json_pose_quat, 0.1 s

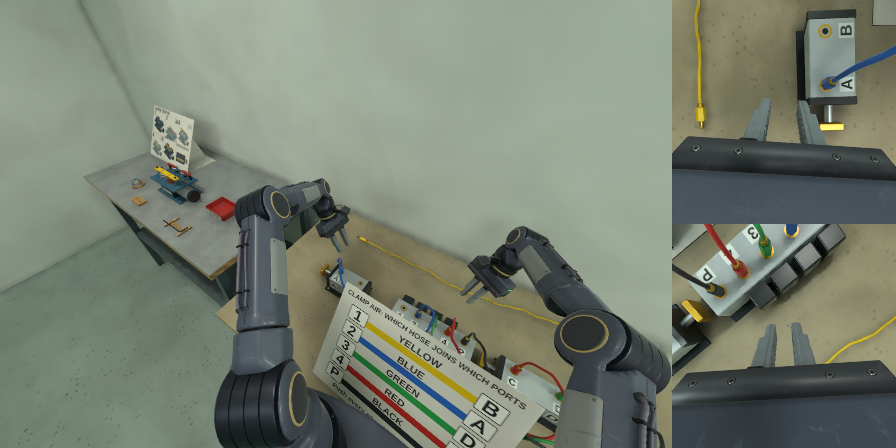R 609 -27 121, -30 25 -92, 56 83 4, 17. L 565 394 115, 0 -47 -88, -99 10 -6, 30. Base. Camera 42 50 795, 60 43 -68, 58 -81 0
{"right": {"position": [0.609, -0.027, 0.121], "rotation": [0.181, -0.283, -0.939, -0.076], "gripper": 0.017}, "left": {"position": [0.565, 0.394, 0.115], "rotation": [0.161, 0.644, -0.725, 0.185], "gripper": 0.030}, "base": [0.000, 0.000, 0.000]}

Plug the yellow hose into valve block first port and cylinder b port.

{"right": {"position": [0.632, -0.053, 0.120], "rotation": [0.108, -0.289, -0.950, -0.052], "gripper": 0.000}, "left": {"position": [0.585, 0.388, 0.114], "rotation": [0.102, 0.647, -0.742, 0.143]}}
